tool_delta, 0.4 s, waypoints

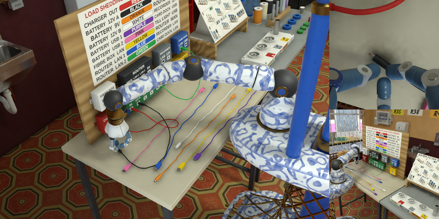R -260 937 1028, -10 99 13, 59 16 -79, 8, tips 0 -14 144, 10 5 143, -10 5 143. Base. Camera 975, -5 60 80, 100 8 0

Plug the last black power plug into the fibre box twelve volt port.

R500501512500502509511t500495503i506504504m494504504
